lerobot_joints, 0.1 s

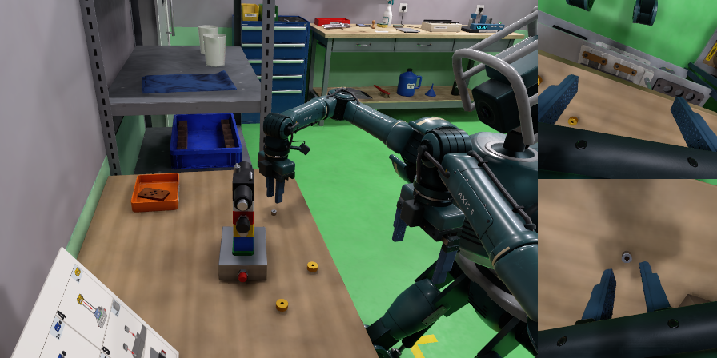R joints 113 73 -109 110 -83 91 -163, 406 -363 65, 0 0 -100, -31 95 0, 30. L joints 104 32 -68 124 118 -106 98, 290 94 188, 0 0 -100, 0 100 0, 110. Torso joints 252. Base. Camera 734 556 646, -28 -83 -48, -95 30 3
{"right_j1.pos": 113.3, "right_j2.pos": 73.5, "right_j3.pos": -108.7, "right_j4.pos": 109.9, "right_j5.pos": -82.6, "right_j6.pos": 91.3, "right_j7.pos": -162.7, "right_grip.pos": 27, "left_j1.pos": 104.4, "left_j2.pos": 32.3, "left_j3.pos": -68.4, "left_j4.pos": 123.9, "left_j5.pos": 117.5, "left_j6.pos": -106.4, "left_j7.pos": 97.9, "left_grip.pos": 100, "t1.pos": 252.2, "forward.pos": 0.0, "left.pos": 0.0, "turn_left.pos": 0.0}

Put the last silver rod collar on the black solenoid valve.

{"right_j1.pos": 112.2, "right_j2.pos": 73.7, "right_j3.pos": -109.1, "right_j4.pos": 110.0, "right_j5.pos": -83.4, "right_j6.pos": 90.1, "right_j7.pos": -162.9, "right_grip.pos": 27, "left_j1.pos": 104.5, "left_j2.pos": 32.3, "left_j3.pos": -68.4, "left_j4.pos": 123.8, "left_j5.pos": 117.5, "left_j6.pos": -106.4, "left_j7.pos": 97.9, "left_grip.pos": 100, "t1.pos": 252.1, "forward.pos": 0.0, "left.pos": 0.0, "turn_left.pos": 0.0}
